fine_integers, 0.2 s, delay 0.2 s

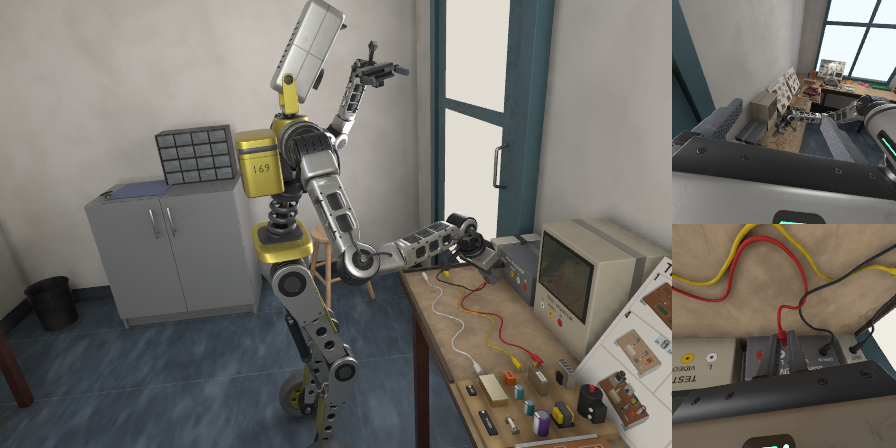R 478 -351 68, 50 8 -86, -16 99 0, 11. L 390 101 588, 10 -99 -12, -98 -8 -16, 110. Base. Camera -144 -1227 666, 21 90 -37, 96 -26 -9
47789,-35119,6752,-2088,26061,632,1135,39013,10138,58765,13014,-13790,13303,11000,0,0,0

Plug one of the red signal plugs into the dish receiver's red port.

49360,-38390,5873,1608,26115,-435,0,38996,10145,58748,13016,-13789,13299,11000,-2,3,1
